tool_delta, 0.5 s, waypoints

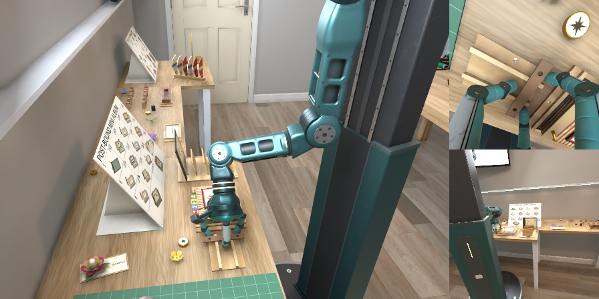R 6 697 674, 0 100 0, -14 0 99, 60, tips 0 -22 153, 40 23 153, -41 23 152. Base. Camera 709, 1 52 86, 100 -1 0

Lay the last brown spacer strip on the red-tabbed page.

R499500500500500500489t500518497i500500499m501500500 B500500500
